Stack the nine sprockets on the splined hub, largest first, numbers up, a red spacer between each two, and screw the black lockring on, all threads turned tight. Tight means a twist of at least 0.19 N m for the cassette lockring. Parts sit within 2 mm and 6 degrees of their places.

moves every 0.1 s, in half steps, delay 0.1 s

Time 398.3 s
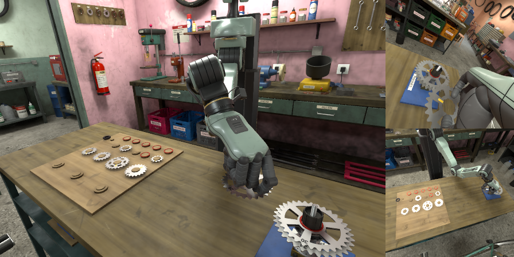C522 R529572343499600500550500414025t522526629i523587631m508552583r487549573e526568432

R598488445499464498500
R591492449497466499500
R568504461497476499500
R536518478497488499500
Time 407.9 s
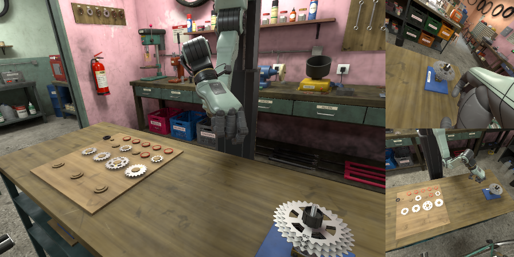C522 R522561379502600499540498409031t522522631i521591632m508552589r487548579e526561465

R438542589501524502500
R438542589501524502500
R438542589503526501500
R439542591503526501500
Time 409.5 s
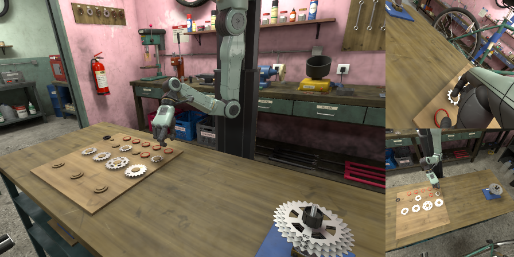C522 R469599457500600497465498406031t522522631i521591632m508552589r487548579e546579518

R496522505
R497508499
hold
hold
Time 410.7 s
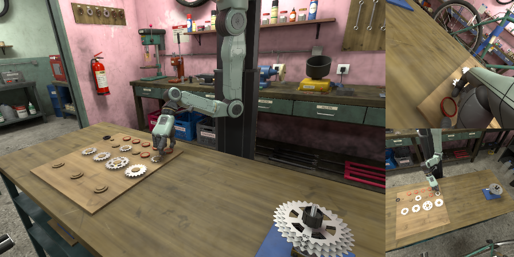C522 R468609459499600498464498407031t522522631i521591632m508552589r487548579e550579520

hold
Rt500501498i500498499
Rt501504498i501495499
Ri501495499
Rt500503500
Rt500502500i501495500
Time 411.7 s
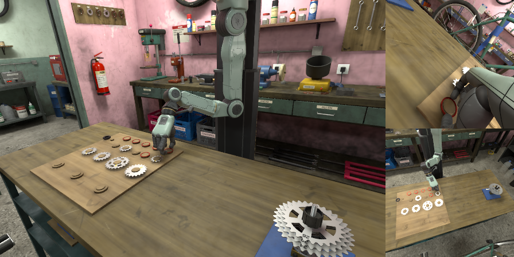C522 R468610459499600498464498407021t522527629i523583631m508552589r487548579e550579520

Ri501497498m500500496r500500497
Rt501503499i501496499r500500496
Rt501503500m500500496
Rm500500496r500500497
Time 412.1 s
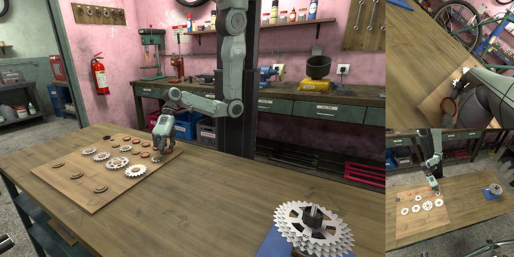C522 R468609459499600498464498407020t522528628i523582630m508552587r487549577e550579520

Rr500501497
Rm500500498
hold
R502494499
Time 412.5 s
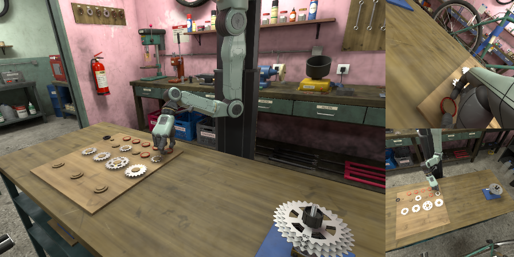C522 R468609459499600498464498407020t522529629i523583631m508552582r487549573e550579520

R502484499
R502468496
R506456488
R524452461
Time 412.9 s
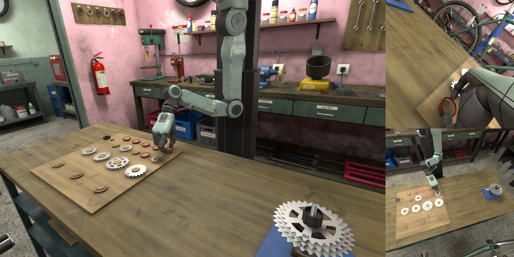C522 R468606458499600498464498407020t523529629i523582631m508552582r487549573e549579520

R544456433500502500500
R557466417
R561474412
R562478411499500498500
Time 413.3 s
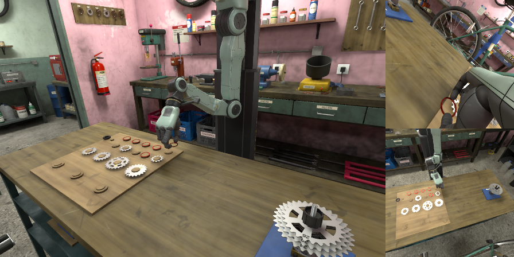C522 R476596445499600499463498407020t523529629i523582631m508552582r487549573e547579519

R561478409
R563476405
R567476403499502498500
R567476403
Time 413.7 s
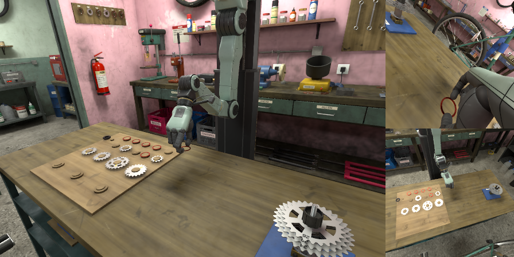C522 R490591425499600499462499407020t523529629i523582631m508552582r487549573e542579513

R567476403
R565476404
R565476404497500499500
R566476401498502501500
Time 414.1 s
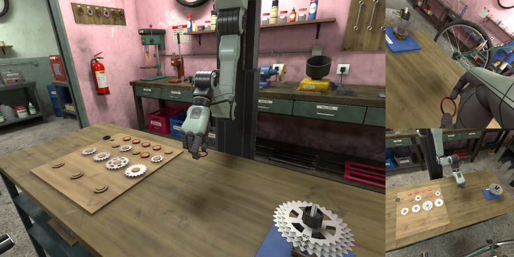C522 R503587406499600499461499408020t523529629i523582631m508552582r487549573e539577500

R566476401
R567474403
R565474404
R565476404
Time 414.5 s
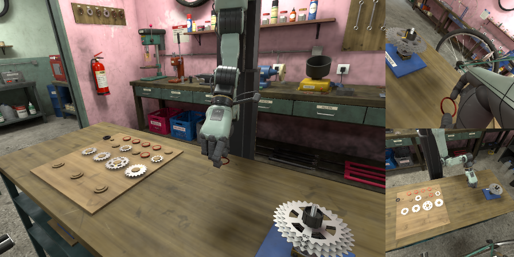C522 R520581382498600499460499408020t523529629i523582631m508552582r487549573e540572481

R565476404499502498500
R564476402
R566476401t499503498r500500499
R565476404
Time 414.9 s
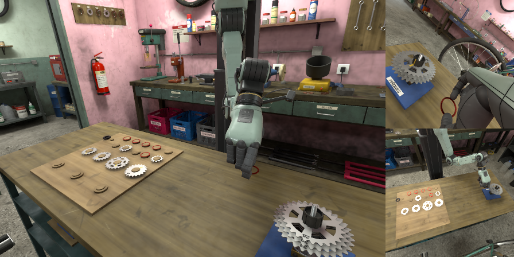C522 R535575360499600500459499409020t523529629i523582631m508552582r487549573e545563463

R564476402
R560482408497502499500
R556490413
R541506436
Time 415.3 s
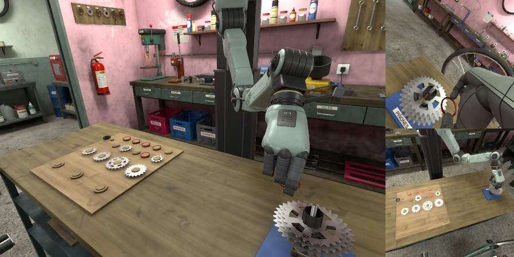C522 R549570339499600500459500409020t522529629i523583631m508552582r487549572e552549446

R521520466
R504522488
hold
hold
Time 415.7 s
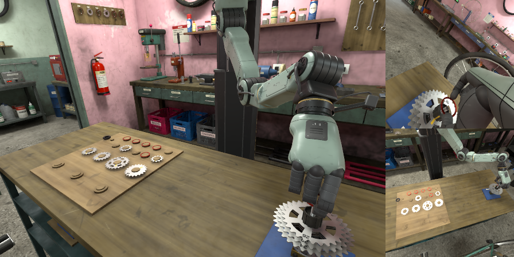C522 R556573329499600499458499409019t522529629i523583631m508552582r487549572e555542440

hold
hold
hold
R498500501
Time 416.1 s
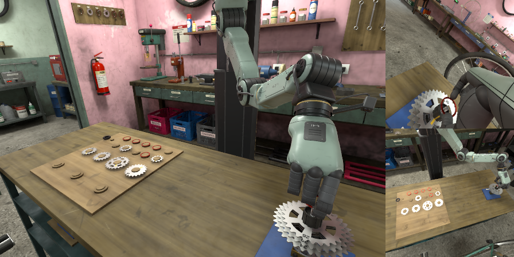C522 R556573329499600499458498409019t522529629i523583631m508552582r487549572e555543441

hold
R498500501
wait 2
R499504498503500501500
R499510498504500499500
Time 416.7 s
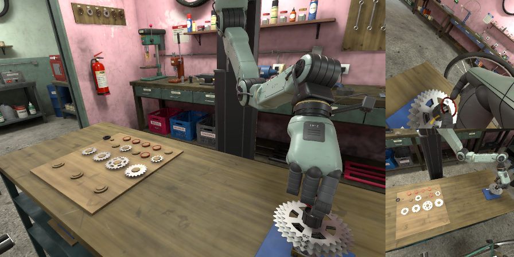C522 R555573329499600499458498409019t522529629i523583631m508552582r487549572e555543441

R501518497508500497500
R501522497511500498500
R499518498508500497500
R499512498506500498500
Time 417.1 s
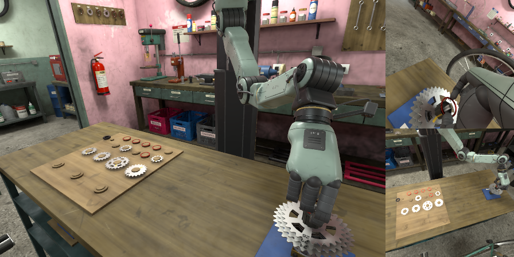C522 R555577329500600505458504409019t522529629i523583631m508552582r487549572e555540439

R500508500
R501502502
R502502503
R502500503
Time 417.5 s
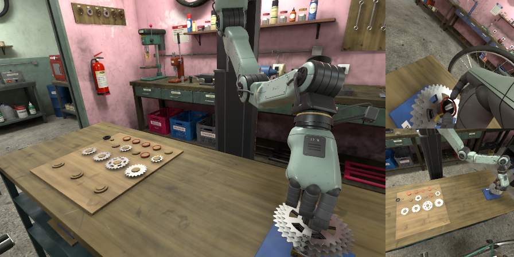C522 R555579329501600508458507409019t522529629i523583631m508552582r487549572e555539438

R502502506496500501500
R501502504492500503500
R501502504491500504500
R502504503491500504500
